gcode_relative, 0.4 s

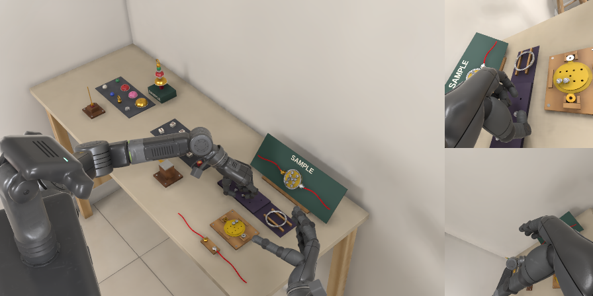R 467 -49 346, -28 94 17, 96 29 -5, 96, tips 15 -12 123, 21 106 124, 4 106 125, -13 107 122, -28 104 102. L 542 318 30, 6 -6 -100, -76 65 -9, 14, tips 18 -26 106, 17 -68 108, 6 -43 74, -10 -40 66, -21 -39 60. Camera 115 -667 1228, 26 69 -68, 92 -39 -4

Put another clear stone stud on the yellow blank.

T1 G91 G1 X-0.1 Y0.3 Z0.0
T2 G91 G1 X13.6 Y13.8 Z-13.4 A0.4 B0.0 C1.0 S14.3
